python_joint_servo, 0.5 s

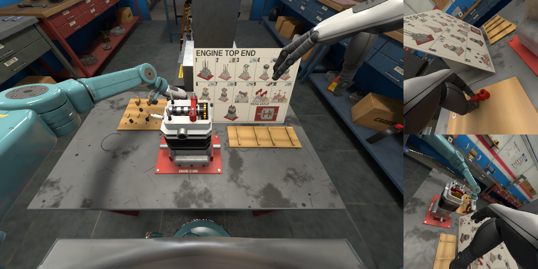R joints 124 67 -79 117 116 -76 -4, 432 -216 329, 0 0 -100, 50 87 0, 96, tips 16 -12 123, 21 105 124, 4 106 126. L joints 92 22 -95 55 113 -47 -45, 653 103 32, 0 0 -100, -42 91 0, 0, tips 15 -37 124, 16 -59 125, 7 -44 66. Torso joints 212. Base. Head 0 55. Camera 181 0 494, 57 0 -82, 0 -100 0
right.servo_j([2.159, 1.171, -1.377, 2.046, 2.017, -1.325, -0.071])
right.gripper.move(0.096)
right.move_thumb(0.016, -0.012, 0.123)
right.move_index(0.021, 0.105, 0.124)
right.move_middle(0.004, 0.106, 0.126)
left.servo_j([1.600, 0.388, -1.664, 0.955, 1.971, -0.820, -0.781])
left.gripper.move(0.000)
left.move_thumb(0.015, -0.037, 0.124)
left.move_index(0.016, -0.059, 0.125)
left.move_middle(0.007, -0.044, 0.066)
torso.move(0.212)
base.move(0.000, 0.000, 0.000)
head.move(0.001, 0.959)

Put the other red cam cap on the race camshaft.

right.servo_j([2.158, 1.172, -1.378, 2.048, 2.016, -1.324, -0.071])
right.move_thumb(0.016, -0.013, 0.123)
right.move_index(0.021, 0.106, 0.124)
right.move_middle(0.004, 0.107, 0.126)
left.servo_j([1.730, 0.474, -1.702, 1.151, 1.979, -0.864, -0.670])
left.move_thumb(0.017, -0.049, 0.120)
left.move_index(0.018, -0.047, 0.121)
left.move_middle(0.007, -0.045, 0.062)
head.move(-0.001, 0.960)
